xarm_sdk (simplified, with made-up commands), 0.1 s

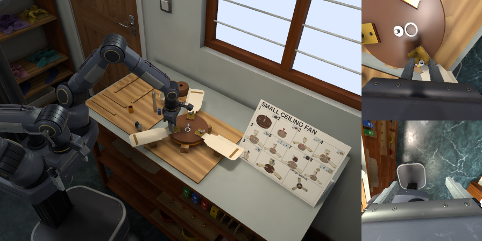R 395 -207 400, 0 0 -100, 0 -100 0, 110. L 478 361 108, 0 0 -100, 4 -100 0, 32. Base. Camera 948 -627 1201, -29 66 -69, 92 39 -1
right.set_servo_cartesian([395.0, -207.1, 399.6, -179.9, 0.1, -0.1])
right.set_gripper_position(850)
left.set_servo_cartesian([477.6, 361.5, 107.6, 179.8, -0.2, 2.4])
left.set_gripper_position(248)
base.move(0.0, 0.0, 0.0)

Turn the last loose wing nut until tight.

right.set_servo_cartesian([395.0, -207.0, 399.6, -180.0, 0.0, -0.1])
left.set_servo_cartesian([477.6, 361.1, 106.9, 179.8, -0.2, -28.1])
left.set_gripper_position(0)
base.move(-0.1, -0.1, 0.0)
